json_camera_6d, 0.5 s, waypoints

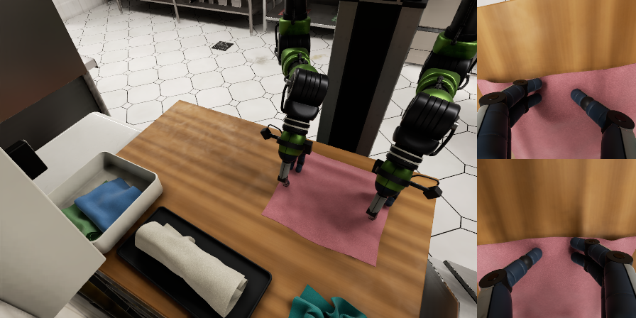R 138 39 752, 9 67 74, 49 -68 55, 39, tips 0 -29 146, 12 27 147, -12 27 147. L 330 111 663, 10 67 73, -69 58 -43, 39, tips 0 29 145, 12 -28 147, -12 -28 147. Base. Camera 600, -7 -69 -72
{"right": {"position": [0.138, 0.039, 0.752], "rotation": [-0.865, -0.313, 0.392, 0.493, -0.676, 0.547], "gripper": 0.039, "thumb": [0.000, -0.029, 0.146], "index": [0.012, 0.027, 0.147], "middle": [-0.012, 0.027, 0.147]}, "left": {"position": [0.330, 0.111, 0.663], "rotation": [0.713, 0.463, -0.526, -0.693, 0.576, -0.433], "gripper": 0.039, "thumb": [0.000, 0.029, 0.145], "index": [0.012, -0.028, 0.147], "middle": [-0.012, -0.028, 0.147]}, "base": [0.000, 0.000, 0.000]}

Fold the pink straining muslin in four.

{"right": {"position": [0.139, 0.044, 0.758], "rotation": [-0.865, -0.312, 0.393, 0.493, -0.676, 0.548], "gripper": 0.039, "thumb": [0.000, -0.029, 0.146], "index": [0.012, 0.027, 0.147], "middle": [-0.012, 0.027, 0.147]}, "left": {"position": [0.331, 0.116, 0.668], "rotation": [0.713, 0.462, -0.527, -0.693, 0.579, -0.430], "gripper": 0.040, "thumb": [0.000, 0.028, 0.145], "index": [0.012, -0.028, 0.147], "middle": [-0.012, -0.027, 0.146]}, "base": [0.000, 0.000, 0.000]}
